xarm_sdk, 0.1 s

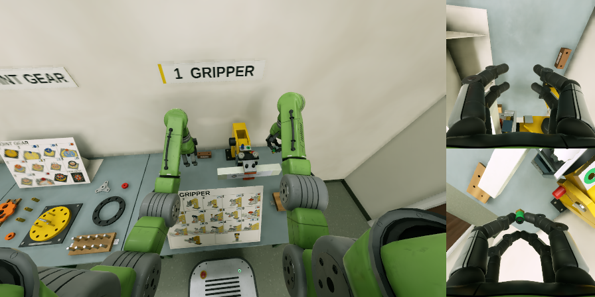R 576 -310 1062, 7 -8 -99, 74 67 0, 10, tips 18 -14 146, 18 12 146, -18 5 147, -18 -6 146. L 577 108 1012, 3 -7 -100, 100 5 3, 40, tips 18 28 147, 18 -28 147, -18 -28 147, -18 28 146. Base. Camera 113 -8 1613, 65 -6 -76, -9 -100 0
right.set_servo_cartesian([576.4, -310.0, 1061.7, -179.9, 6.3, 132.2])
right.set_gripper_position(65)
right.move_thumb(18.4, -13.7, 146.0)
right.move_index(18.4, 12.0, 146.1)
right.move_middle(-18.4, 4.5, 146.8)
right.move_ring(-18.4, -6.0, 146.3)
left.set_servo_cartesian([576.9, 107.7, 1012.4, 178.4, 3.9, 92.8])
left.set_gripper_position(272)
left.move_thumb(18.4, 28.4, 146.6)
left.move_index(18.4, -28.0, 147.0)
left.move_middle(-18.4, -28.0, 146.6)
left.move_ring(-18.4, 27.9, 146.4)
base.move(0.0, 0.0, 0.0)

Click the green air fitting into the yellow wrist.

right.set_servo_cartesian([599.3, -262.3, 1076.7, -180.2, 6.6, 135.2])
right.set_gripper_position(0)
right.move_thumb(18.4, -3.8, 141.7)
right.move_index(18.4, -2.3, 139.8)
right.move_middle(-18.4, -13.2, 138.2)
right.move_ring(-18.4, 10.3, 138.1)
left.set_servo_cartesian([576.7, 107.8, 1012.5, 178.4, 3.9, 92.8])
left.set_gripper_position(273)
left.move_thumb(18.4, 28.2, 146.5)
left.move_index(18.4, -27.9, 147.0)
left.move_middle(-18.4, -28.1, 146.5)
left.move_ring(-18.4, 28.1, 146.4)
